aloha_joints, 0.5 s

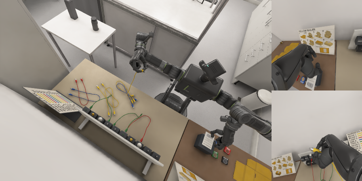R joints 143 80 -67 93 -73 77 -116, 412 -383 501, 44 77 -45, 90 -38 23, 1, tips 17 35 106, 18 57 108, 6 45 63, -10 43 56, -22 42 51. L joints 141 45 -85 109 -91 104 -79, 468 177 321, 16 -23 -96, -82 -57 0, 12, tips 17 -28 106, 17 -66 108, 7 -43 74, -10 -40 66, -22 -39 59. Torso joints 175. Base. Camera 812 -245 1105, -42 -16 -89, -53 85 9
[2.456, 0.778, -1.478, 1.901, -1.588, 1.813, -1.379, 0.12, 0.017, -0.028, 0.106, 0.017, -0.066, 0.108, 0.007, -0.043, 0.074, -0.010, -0.040, 0.066, -0.022, -0.039, 0.059, 2.497, 1.400, -1.175, 1.622, -1.274, 1.338, -2.024, 0.01, 0.017, 0.035, 0.106, 0.018, 0.057, 0.108, 0.006, 0.045, 0.063, -0.010, 0.043, 0.056, -0.022, 0.042, 0.051, 0.175, 0.000, 0.000, 0.000]

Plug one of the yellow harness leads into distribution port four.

[2.458, 0.777, -1.477, 1.899, -1.586, 1.814, -1.380, 0.13, 0.017, -0.028, 0.106, 0.017, -0.066, 0.108, 0.007, -0.043, 0.074, -0.010, -0.040, 0.066, -0.021, -0.039, 0.059, 2.630, 1.225, -1.170, 1.447, -1.409, 1.383, -1.905, 0.00, 0.019, 0.053, 0.095, 0.022, 0.039, 0.096, 0.006, 0.044, 0.063, -0.011, 0.044, 0.055, -0.021, 0.042, 0.051, 0.174, 0.000, 0.000, 0.000]
